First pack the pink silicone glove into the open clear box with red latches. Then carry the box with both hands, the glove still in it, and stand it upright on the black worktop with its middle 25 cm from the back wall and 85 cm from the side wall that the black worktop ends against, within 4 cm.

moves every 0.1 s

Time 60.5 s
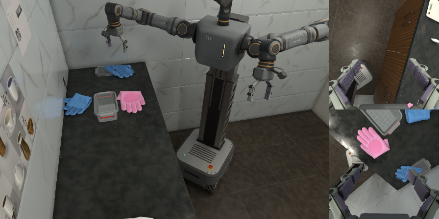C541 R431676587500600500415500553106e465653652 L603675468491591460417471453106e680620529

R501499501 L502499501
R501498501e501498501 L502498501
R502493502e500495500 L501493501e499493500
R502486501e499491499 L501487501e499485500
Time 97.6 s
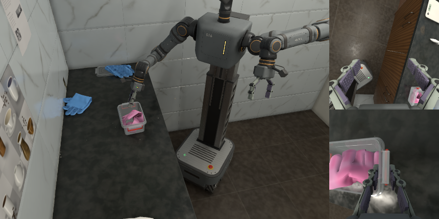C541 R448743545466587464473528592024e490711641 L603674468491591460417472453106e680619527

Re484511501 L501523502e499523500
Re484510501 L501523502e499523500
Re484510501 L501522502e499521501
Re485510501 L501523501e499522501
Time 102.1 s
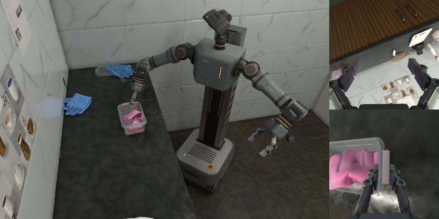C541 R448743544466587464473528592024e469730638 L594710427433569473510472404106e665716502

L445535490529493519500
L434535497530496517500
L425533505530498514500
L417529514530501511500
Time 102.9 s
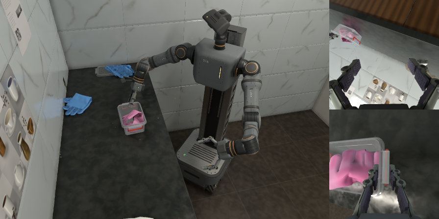C541 R448743544466587464473528592024e469730638 L536731438417551522508550414106e615732495

L410507552525506499500
L414504553524505497500
L419501554522503495500
L426499554520503493500
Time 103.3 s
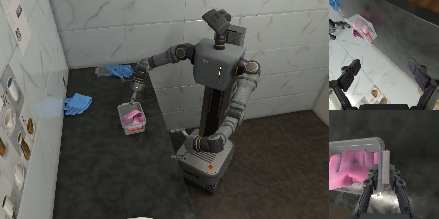C541 R448744544466587464472528592024e469730638 L505733457421545542506573432106e592728500

L434499554517502493500
L443498552514502493500
L453498549511502493500
L462497543509502493500
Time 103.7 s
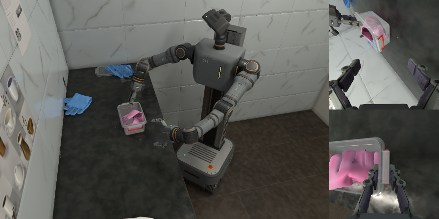C541 R448744544466587463472528592024e469730638 L484732476427544553511583446106e578723507

L471498537507502494500
R501500501 L479498529505502496500
L487498520503501497500
R501500501500500500500 L494498511502501499500
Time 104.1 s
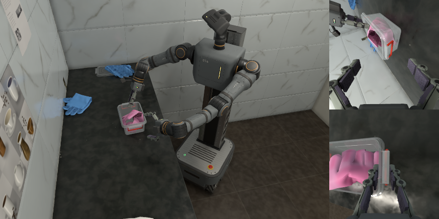C541 R448744545466587463472528592024e469730638 L476732486431545557515586451106e572720512

L499499504
hold
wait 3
L502499501
L503498501
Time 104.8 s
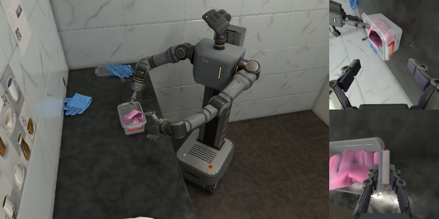C541 R448744544466587463472528592024e469730638 L476732487431544558514586451106e571719512

hold
L503498501
hold
hold
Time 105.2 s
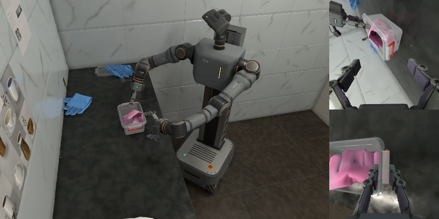C541 R448744544466587463472528592024e469730638 L476732487431544558515586451106e571720512

hold
L499503503500500500460
L497506505500500500460
L495509508500500500460
L494509508
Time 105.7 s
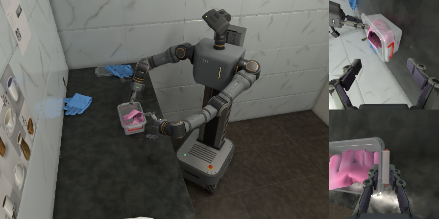C541 R448744544466587463472528592024e469730638 L475734488431544558515586451099e571720513

L493509508500500500460
L492509508500500500464
L491509510
L489509513
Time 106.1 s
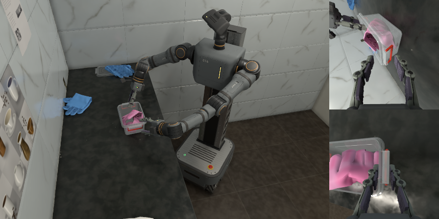C541 R448744544466587463472528592024e469730638 L472738491432544558515586451051e569720514

L488509513
L489508512
L493505508
hold
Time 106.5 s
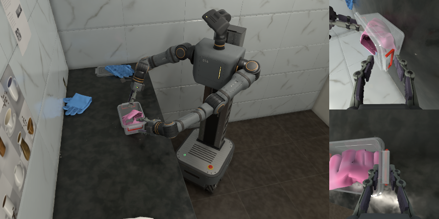C541 R448744545466587463472528592024e469730638 L467741495432544558515586451051e567719516

hold
hold
L502499500500500500460
L502499501500500500460
L502498501500500500460
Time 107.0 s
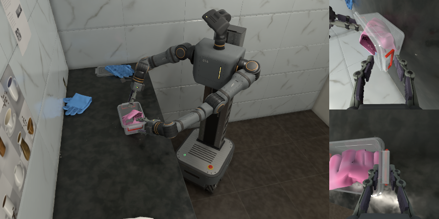C541 R448744545466587463472528592024e469730638 L467741495432544558515586451050e567718516

hold
L502499501500500500460
L501499501500500500470
hold
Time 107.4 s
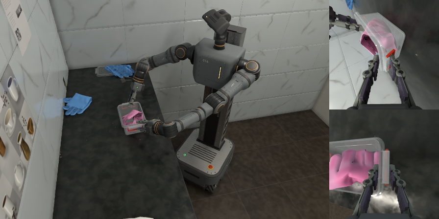C541 R448744545466587464472528592024e469730638 L467741495432544558515586451024e567718516

L502499500
hold
hold
hold
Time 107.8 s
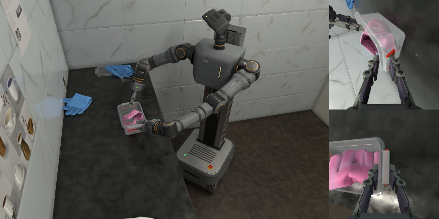C541 R448744545466587464472528592024e469730638 L467741495432544558515586452023e567718516

R501494501499500500500 L502494500
R500487501498500499500 L502488499
R497477497498498499500 L501478497499498500500
R492471491498496500500 L501473492499496501500
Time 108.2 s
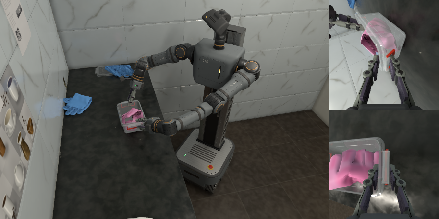C541 R447739544467587463472528592024e468728638 L466736495431544558516586452023e567718516

R482472478498491500500 L500474483499491501500
R473479466498487500500 L497481474499487501500
R466488456498484499500 L495490468499484500500
R464493452498484500500 L494496466499483500500
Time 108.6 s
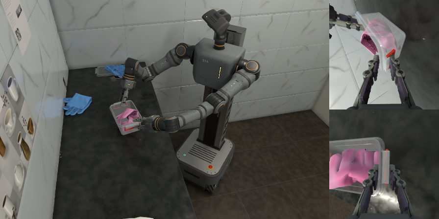C541 R437733532475587458457529585024e470737616 L464730487423544546523587456023e567717515

R463496450498483500500 L493498467498482500500
R463496449498483500500 L493499468498482500500
R463496448498483500500 L491499469498481500500
R463496448498483501500 L491499470498482500500
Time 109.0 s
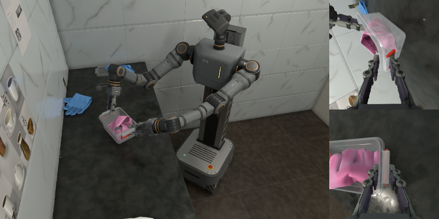C541 R423734513485587453439529573024e473734593 L460730475414544527532587462023e568718515

R465497450498484501500 L490501472498482500500
R468498453498485501500 L491502475498484500500
R475503461498488500500 L493507480499487500500
R482508470498491500500 L496512485499490500500
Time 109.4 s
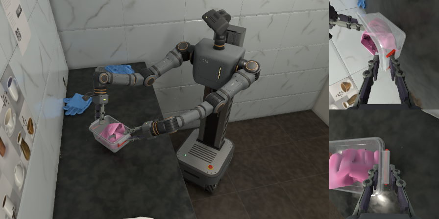C541 R412735497495587451426529560024e473716576 L455732466411544510539587469023e567716515

R490514482498495500500 L499518491499493499500
R495517492 L501521496
R499517498499500500500 L502521499
R500514501 L503518500
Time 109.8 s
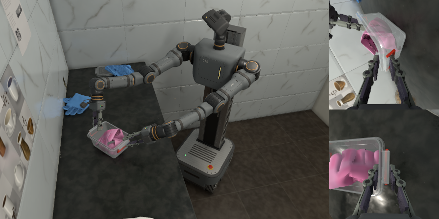C541 R409743493496587451423529557024e473709573 L454739464410543506540587470023e567716515

R501507501 L504511501
hold
L504504501
hold
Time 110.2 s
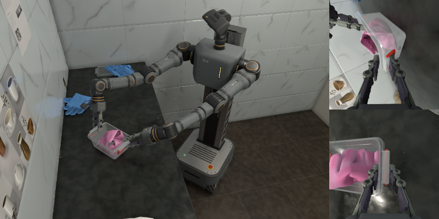C541 R409744493496587450423529557024e473710573 L454740464410542506539587471023e567716515

hold
R501501502499500499530 L503503501498500498531
hold
hold
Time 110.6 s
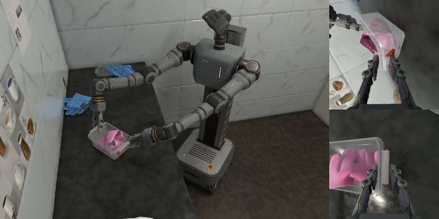C541 R409744493496587450423529557032e473710573 L454742464410543506540587470030e567716515

hold
hold
hold
hold
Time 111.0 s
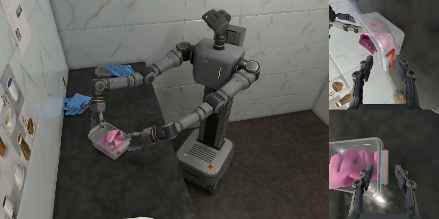C541 R409744493496586450423530557054e473710573 L454742464410544506541586469054e567716515

hold
R502498502 L503498502
R502492505 L508495502
R503485509 L515492501
R504475514 L525487500
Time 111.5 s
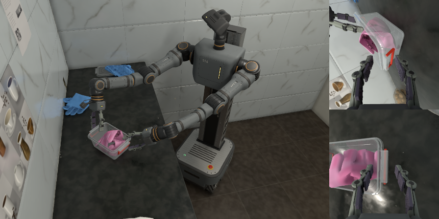C541 R409742494496586450423530557054e473711574 L456741464411544505541586469054e568720516

R504468517 L531482500500500500500
R504458518 L533473500
R503451518 L532466500
R503447517 L530460500
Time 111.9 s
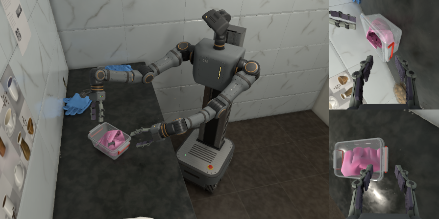C541 R410729500496586450423530557054e471710576 L467732464411544505541586469054e572729518

R503447515 L528459500
R503457512 L523465500
R502468509 L517473500
R502483505 L510484500
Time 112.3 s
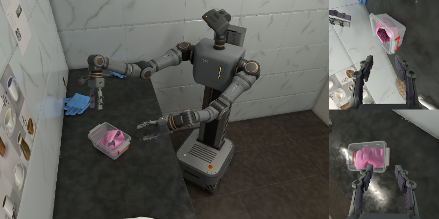C541 R410713504496586450423530557054e469703576 L475720463411545505541586469054e573730517

R502492503
hold
hold
hold
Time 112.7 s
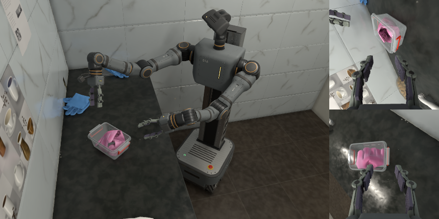C541 R410711505496586450423530557054e469702576 L476718463411545505541586469054e574730516

hold
hold
hold
hold
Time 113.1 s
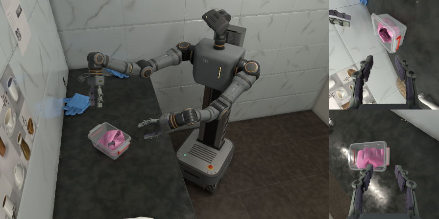C541 R410711505496586450423530557054e469702576 L476718463411544505541586469054e574730516

hold
hold
hold
hold
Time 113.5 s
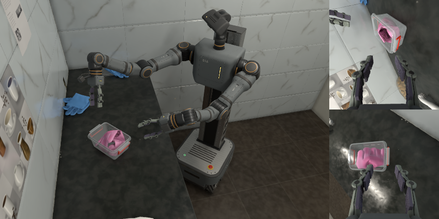C541 R410711505496586450423530557054e469702576 L476718463411544505541586469054e574730516

done
